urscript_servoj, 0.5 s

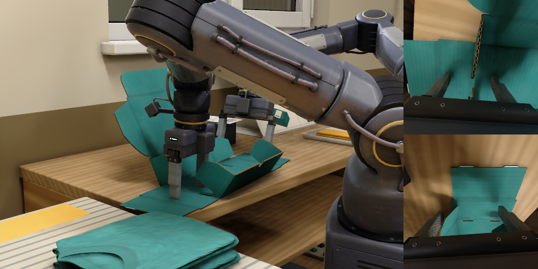R joints 38 55 63 97 -56 66 125, 488 -138 37, 0 31 -95, -99 -12 -3, 110. L joints 30 52 58 108 -71 70 63, 448 141 15, 5 0 -100, 3 -100 0, 80. Torso joints 442. Base. Camera -134 952 326, 55 -81 -20, -83 -56 1
servoj([0.6672, 0.9684, 1.1039, 1.6909, -0.9857, 1.1474, 2.1898]) # right
rq_move(0) # right
servoj([0.5243, 0.9147, 1.0073, 1.8816, -1.2355, 1.2151, 1.1072]) # left
rq_move(70) # left
set_torso([0.442])
set_base([0.000, 0.000, 0.0000])

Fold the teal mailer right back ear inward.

servoj([0.5922, 0.9366, 1.1115, 1.8432, -1.2028, 1.2347, 1.7485]) # right
servoj([0.5207, 0.9322, 0.9879, 1.8871, -1.2563, 1.2007, 1.1201]) # left
rq_move(69) # left
set_base([0.000, 0.000, 0.0002])
